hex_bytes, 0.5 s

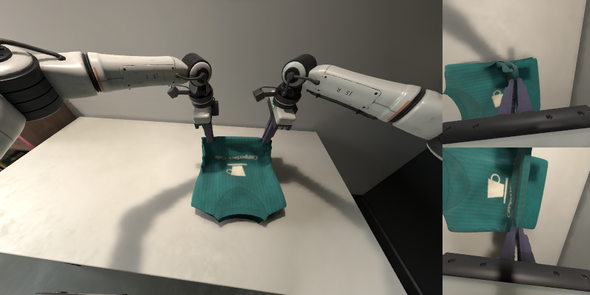R 172 372 428, -6 98 17, 3 -17 99, 6. L -43 372 434, 7 98 16, 3 -17 99, 7. Base. Camera 572, 0 70 71, 100 0 0

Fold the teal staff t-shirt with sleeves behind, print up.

8AA53C48D8537F9809F1582953C4838577F27F7F11800800800
